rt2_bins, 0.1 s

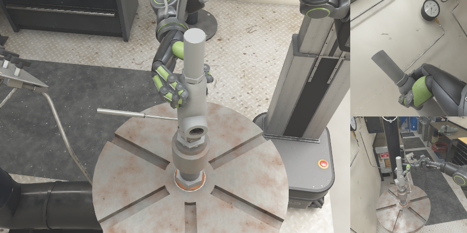R 518 -450 387, 64 76 -10, 77 -64 -1, 43, tips 16 20 113, 25 79 114, 7 79 114, -11 81 112, -28 81 98. Camera 911 -417 868, -56 -9 -83, -14 99 -2

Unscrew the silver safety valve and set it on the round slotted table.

0 128 128 128 128 128 146 167 128 128 128 128 128 128 128 128 128 128 128 128 128 128 128
